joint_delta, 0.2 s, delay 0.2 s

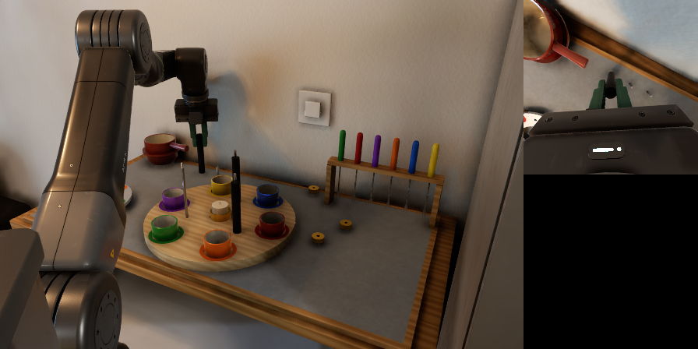R joints 13 60 37 1 73 -3, 763 -231 107, 17 -3 -99, -18 -98 0, 16. Torso joints 462. Base. Camera -337 -146 511, 88 -21 -42, -23 -97 -1

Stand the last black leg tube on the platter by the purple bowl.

R500464479500556501493 B500500500
